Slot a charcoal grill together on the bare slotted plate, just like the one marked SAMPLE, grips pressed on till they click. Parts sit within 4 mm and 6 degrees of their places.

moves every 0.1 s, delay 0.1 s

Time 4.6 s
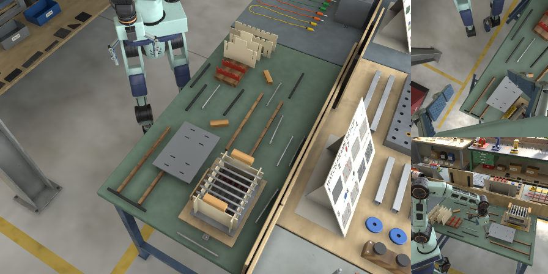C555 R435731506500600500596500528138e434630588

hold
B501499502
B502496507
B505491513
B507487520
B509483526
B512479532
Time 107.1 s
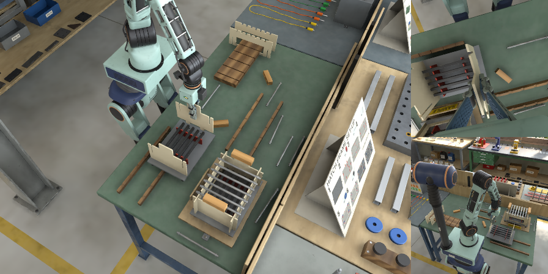C555 R490771471501600503550496587003e449632504

hold
R500504500
R499509500499500500500
R499512501
R499511501499500500500
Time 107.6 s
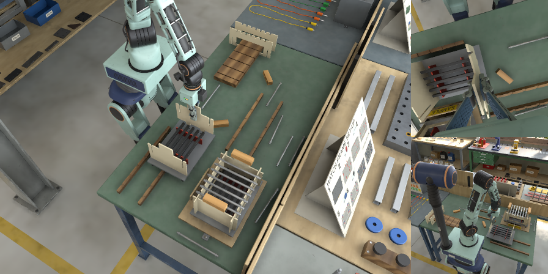C555 R490774470502600502550497587003e450633502

R499507500
R500503500
R499500498
R498499497
R498500496
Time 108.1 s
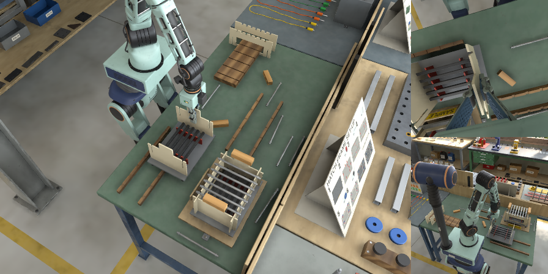C555 R489778470501600502550498587003e451634499

R498500496
R498499496
R498499497
R499500499497500501500
R501500502496500502500
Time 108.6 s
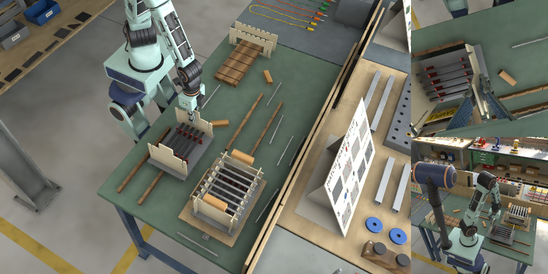C555 R489778469502600503550496586003e451634498

R502500503496500502500
R502501503497500501500
R502500502
hold
R501498500500500500500
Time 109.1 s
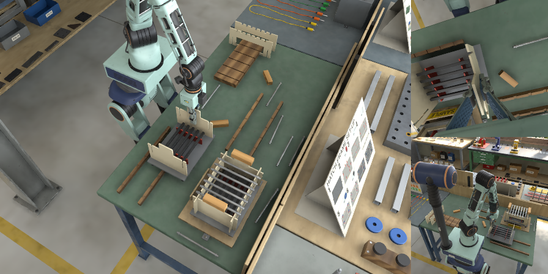C555 R490779471500600499550501587003e454634500

hold
R501499500
R500501500
R500503500
R501504500
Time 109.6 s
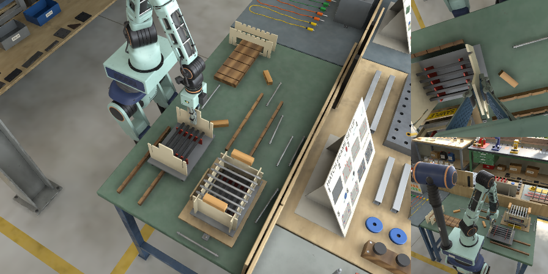C555 R490780471500600499550501587003e454635499

R501506500500500500510
R500503500500500500504
R499501501500500500500
hold
hold
